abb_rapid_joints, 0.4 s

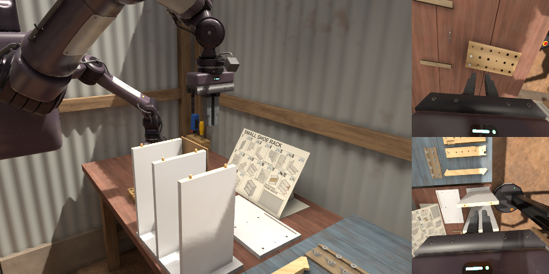R joints 150 46 -137 109 -79 36 -131, 450 -272 512, 1 -1 -100, -100 -3 -1, 7. L joints 84 33 -131 54 -49 20 -145, 572 360 139, 0 0 -100, -100 -8 0, 20. Torso joints 869. Base. Camera 21 -875 711, 54 78 -31, 82 -57 1
T_ROB_R: MoveAbsJ [150.2,45.5,-136.9,109.4,-79.3,35.6,-130.9], vmax, fine, tool0;
T_ROB_R: g_MoveTo 7.4;
T_ROB_L: MoveAbsJ [84.0,32.9,-131.1,53.8,-49.2,19.8,-145.0], vmax, fine, tool0;
T_ROB_L: g_MoveTo 20.0;
Set_torso [868.5];
Set_base [0.0,0.0,0.0];

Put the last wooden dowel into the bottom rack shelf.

T_ROB_R: MoveAbsJ [150.2,45.6,-136.8,109.5,-79.3,35.6,-130.9], vmax, fine, tool0;
T_ROB_R: g_MoveTo 8.7;
T_ROB_L: MoveAbsJ [75.8,26.1,-134.6,40.3,-42.8,25.5,-151.7], vmax, fine, tool0;
Set_base [0.0,-0.2,0.0];
